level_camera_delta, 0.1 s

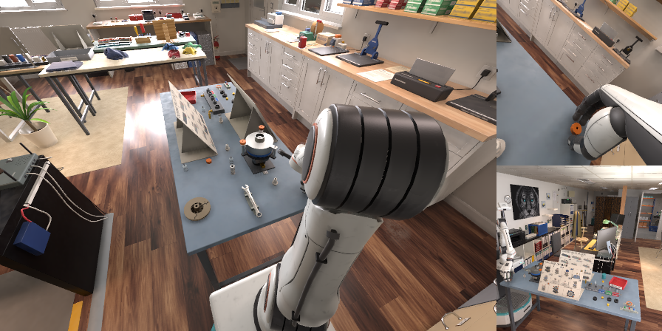R 270 666 536, 0 100 0, 79 0 62, 33, tips 22 39 177, 34 94 178, 9 94 178, -14 58 94, -30 55 85. Base. Head -22 45. Camera 689, 0 71 71, 100 0 0

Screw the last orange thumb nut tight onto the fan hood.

R500500500500500500493t500504500i500496500m500495500l500500500 B500500500
